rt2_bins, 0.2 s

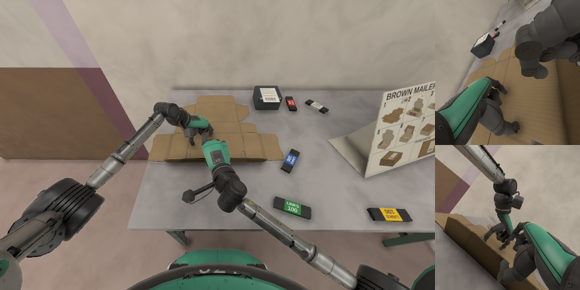R 457 35 857, 61 16 -77, 74 23 63, 31, tips 16 16 107, 16 79 109, 6 44 74, -10 40 66, -22 39 60. L 570 67 796, 1 1 -100, -57 82 0, 47, tips 14 -5 124, 14 -90 124, 6 -44 74, -10 -40 66, -21 -39 60. Base. Head 0 46. Camera 117 -1 1319, 63 0 -78, 0 -100 0

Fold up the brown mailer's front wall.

0 144 123 128 129 135 101 176 128 128 128 128 128 128 128 128 128 128 128 128 128 128 128 128 128 128 128 128 128 134 128 129 128 128 128 128 128 128 128 128 128 128 128 128 128 128 128 128 128 128
